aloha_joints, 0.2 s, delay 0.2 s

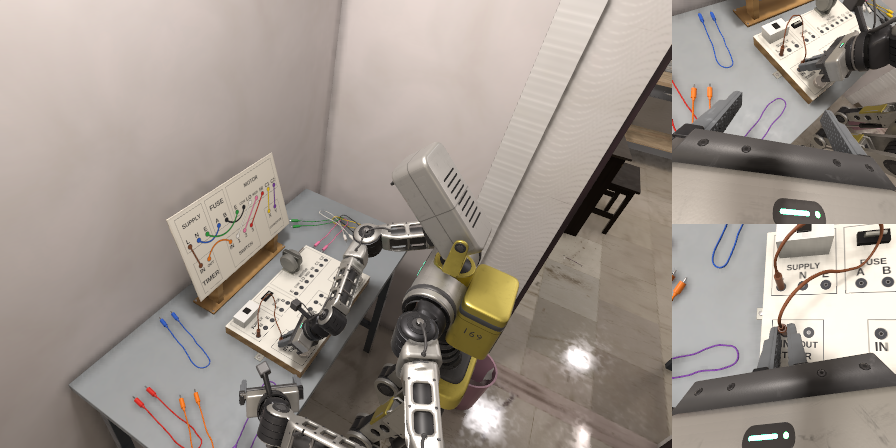R joints 75 -23 -105 77 38 -81 98, 391 217 904, 62 14 -77, 22 -98 0, 11. L joints 89 119 -100 117 133 -55 -72, 308 399 1019, 49 -59 -64, -77 -64 0, 110. Torso joints 452. Base. Camera 10 828 1960, 32 -71 -63, -86 -49 12
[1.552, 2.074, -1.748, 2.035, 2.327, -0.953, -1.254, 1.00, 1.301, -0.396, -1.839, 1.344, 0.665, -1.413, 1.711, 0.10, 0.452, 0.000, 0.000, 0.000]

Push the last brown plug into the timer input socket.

[1.552, 2.072, -1.748, 2.032, 2.328, -0.954, -1.254, 1.00, 1.272, -0.396, -1.860, 1.322, 0.648, -1.390, 1.714, 0.00, 0.452, 0.000, 0.000, 0.000]
